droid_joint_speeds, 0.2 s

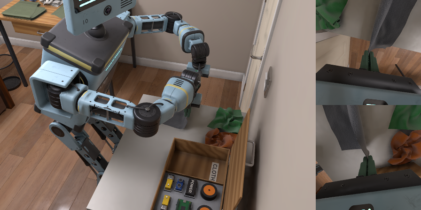R joints 106 7 -91 84 84 -87 -13, 481 30 122, -1 0 -100, 100 0 -1, 2. L joints 98 49 -79 106 80 -91 -34, 483 248 126, 0 0 -100, -100 0 0, 3. Torso joints 436. Base. Camera 643 -932 1096, -22 69 -69, 96 29 -2

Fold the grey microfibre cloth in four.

[-0.07, -0.06, -0.03, -0.25, -0.05, 0.07, -0.18, 1.00, -0.05, -0.10, -0.02, -0.24, -0.07, 0.07, -0.13, 0.95, 0.000, 0.000, 0.000, 0.00]
